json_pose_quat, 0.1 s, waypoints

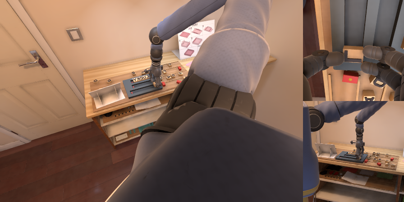R 431 -691 50, 1 -1 -100, 79 -61 1, 28, tips 0 -27 158, 15 24 159, -15 24 160. Base. Head -59 51. Camera 92 -75 708, 33 -53 -78, -86 -52 0
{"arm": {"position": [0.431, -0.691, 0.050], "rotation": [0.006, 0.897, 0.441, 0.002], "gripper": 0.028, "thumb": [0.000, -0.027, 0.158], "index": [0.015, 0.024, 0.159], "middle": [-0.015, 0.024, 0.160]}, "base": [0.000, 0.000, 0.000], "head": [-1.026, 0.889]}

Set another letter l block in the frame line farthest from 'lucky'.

{"arm": {"position": [0.430, -0.692, 0.050], "rotation": [0.004, 0.897, 0.441, 0.019], "gripper": 0.014, "thumb": [0.000, -0.025, 0.158], "index": [0.015, 0.022, 0.159], "middle": [-0.015, 0.021, 0.159]}, "head": [-1.024, 0.889]}
